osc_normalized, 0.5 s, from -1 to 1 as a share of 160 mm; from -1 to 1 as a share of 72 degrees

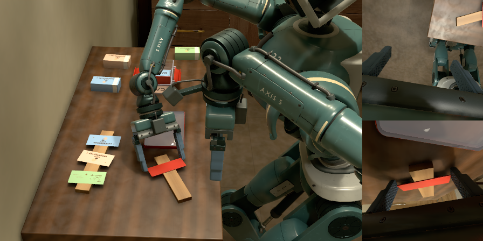R 372 81 18, -30 49 -82, -85 -52 0, 98. L 239 341 282, 0 0 -100, 0 -100 0, 110. Base. Camera 256 1009 849, 6 -80 -60, -100 -9 1

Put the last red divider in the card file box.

[0.036, -0.210, 0.393, 0.071, -0.096, 0.125, -0.75, 0.000, 0.000, 0.000, 0.000, 0.000, 0.000, -1.00, 0.000, 0.000, 0.000]
